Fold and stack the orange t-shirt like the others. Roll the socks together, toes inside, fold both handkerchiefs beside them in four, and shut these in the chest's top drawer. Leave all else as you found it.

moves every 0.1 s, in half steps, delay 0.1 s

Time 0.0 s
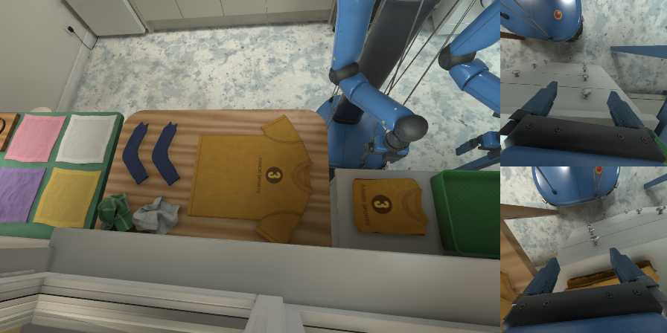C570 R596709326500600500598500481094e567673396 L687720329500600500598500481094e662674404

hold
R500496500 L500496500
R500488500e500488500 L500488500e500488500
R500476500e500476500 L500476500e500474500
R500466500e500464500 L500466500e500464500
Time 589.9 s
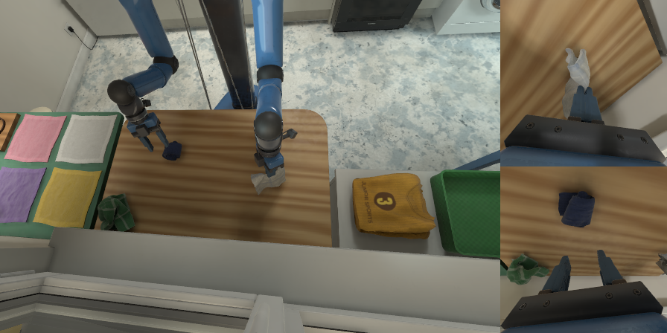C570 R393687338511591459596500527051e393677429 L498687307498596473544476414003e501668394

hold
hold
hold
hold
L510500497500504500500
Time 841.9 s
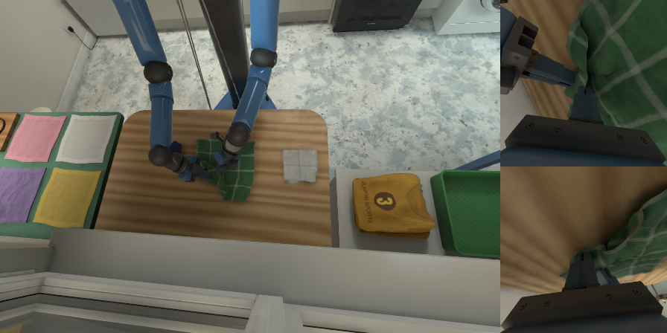C570 R434719315549586489522500598004e398658401 L444717319451581468567559545002e496667415

R500504500501500502509
hold
R501504502500500500500
hold
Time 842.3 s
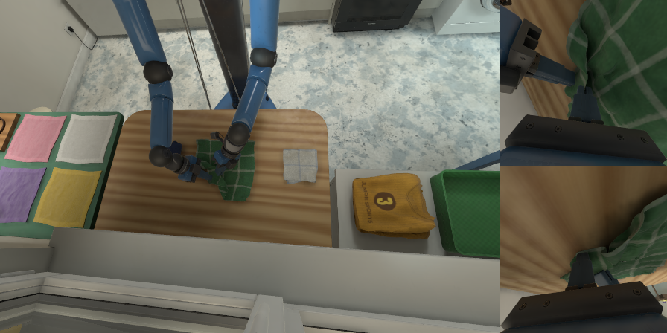C570 R434720315549586489522500598000e398658400 L444717319451581468567559545002e496667415

hold
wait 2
R497504499 L497498499
R494504496 L496498497
R491504491 L493498495
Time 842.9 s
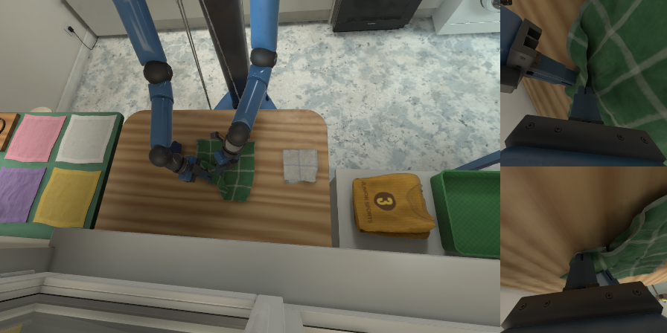C570 R434720315550586489522500598003e398658400 L444717319451581468567559545002e496667415

R489504488 L492496493
R488504486 L489494492
R485504483 L489496492
R484504481 L489496492
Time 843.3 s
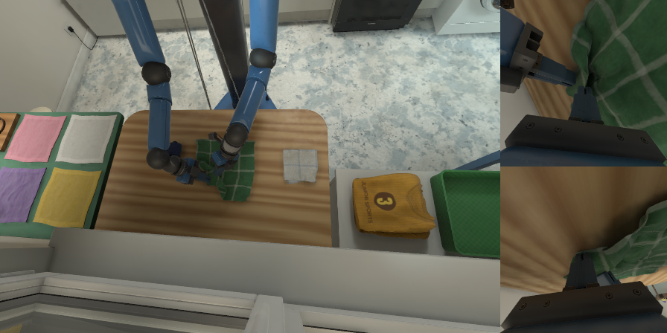C570 R432720313550586489522500598003e398657398 L442716318451581468567559545002e495666413

R484504481 L487496493
R482504482 L486496491501500497500
R482504482 L486498489
R483504480 L486502489503502496500
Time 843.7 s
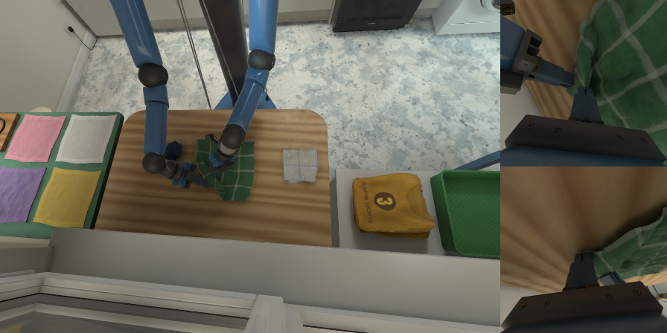C570 R428720309550586489522500598003e396654393 L439715316451581468567559545002e494665411

R483504480 L486504491
R482504482 L486506491503500496500
R484504481 L487508493504500495500
R485504483 L489510492504500495500
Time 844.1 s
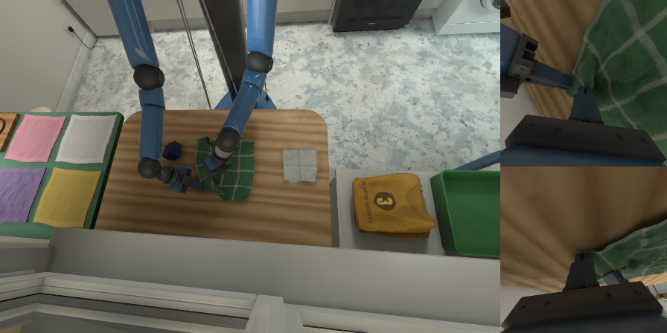C570 R425720305550586489522499598003e395651389 L436716314453583469569556545002e491664407

R486504487 L492512493504500494500
R489504488 L493514495504500494500
R491504491 L495514496504500494500
R492504493 L497512499504500495500
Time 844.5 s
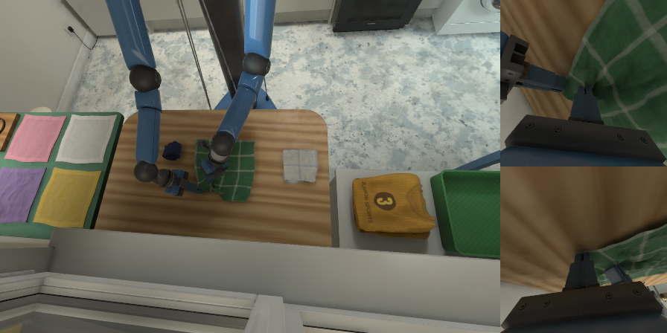C570 R423720302550586489522499598003e394647385 L433718312456585471571552547002e489662403

L497508499
hold
hold
L501502502
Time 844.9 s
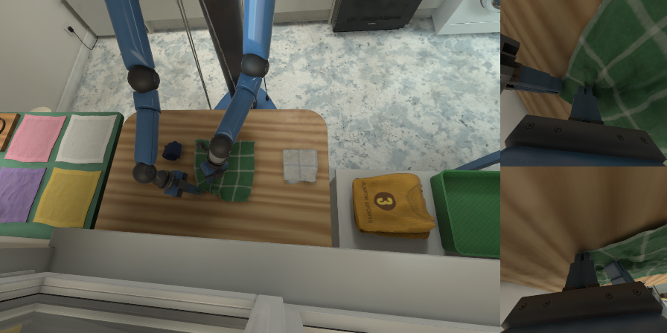C570 R422720301550586489522499598003e394646384 L433720312458586473572550548002e488662401

hold
hold
R497502499 L500500500501500497500
R496498500501500502505
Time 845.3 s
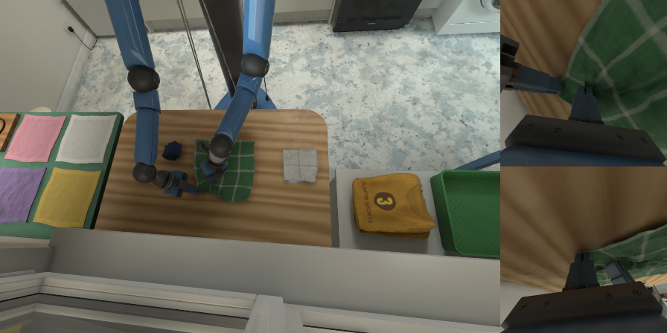C570 R422720301550586489522500598003e394646384 L433720312458586472572550548002e488662402

R492490502 L500500500503500496500
R491482505498500501508 L502500499504500494500
R487480514498498501500 L500500500506500490500
R481480525500498500509 L501500502510500488500
